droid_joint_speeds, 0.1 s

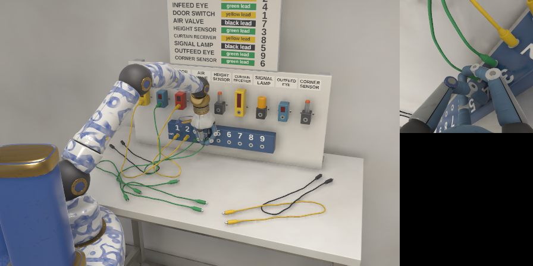R joints 42 44 6 71 -1 53 -20, 558 -365 86, 20 -7 -98, 93 -29 21, 14, tips 0 28 100, 7 -4 140, -8 -5 140. Torso joints 509. Base. Camera -887 -382 781, 91 2 -41, 1 -100 -2

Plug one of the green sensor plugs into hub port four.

[0.00, -0.04, 0.00, 0.09, 0.02, -0.22, -0.02, 1.00, 0.000, 0.000, 0.000, 0.000, 0.000, 0.000, 0.000, 0.000, 0.000, 0.000, 0.000, 0.000, 0.00]
